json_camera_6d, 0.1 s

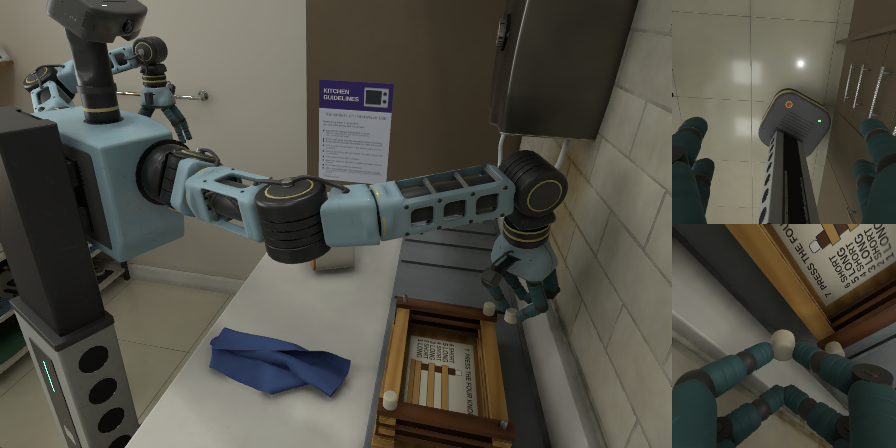R 288 123 697, 17 80 58, -64 -35 68, 12, tips 19 -14 129, 19 13 130, -19 5 127, -19 -5 127. L -481 -246 1236, -2 90 44, 99 10 -14, 112, tips 19 66 131, 19 -66 131, -19 -66 131, -19 66 131. Base. Camera 563, 2 -89 -45
{"right": {"position": [0.288, 0.123, 0.697], "rotation": [-0.747, 0.489, -0.450, -0.641, -0.352, 0.682], "gripper": 0.012, "thumb": [0.019, -0.014, 0.129], "index": [0.019, 0.013, 0.130], "middle": [-0.019, 0.005, 0.127], "ring": [-0.019, -0.005, 0.127]}, "left": {"position": [-0.481, -0.246, 1.236], "rotation": [0.167, -0.433, 0.886, 0.986, 0.096, -0.139], "gripper": 0.112, "thumb": [0.019, 0.066, 0.131], "index": [0.019, -0.066, 0.131], "middle": [-0.019, -0.066, 0.131], "ring": [-0.019, 0.066, 0.131]}, "base": [0.000, 0.000, 0.000]}

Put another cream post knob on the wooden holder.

{"right": {"position": [0.263, 0.156, 0.636], "rotation": [-0.749, 0.483, -0.453, -0.641, -0.358, 0.678], "gripper": 0.000, "thumb": [0.019, 0.013, 0.114], "index": [0.019, -0.027, 0.100], "middle": [-0.019, -0.026, 0.102], "ring": [-0.019, 0.026, 0.102]}, "left": {"position": [-0.481, -0.246, 1.237], "rotation": [0.167, -0.433, 0.886, 0.986, 0.095, -0.139], "gripper": 0.112, "thumb": [0.019, 0.066, 0.131], "index": [0.019, -0.066, 0.131], "middle": [-0.019, -0.066, 0.131], "ring": [-0.019, 0.066, 0.131]}, "base": [0.000, 0.000, 0.000]}
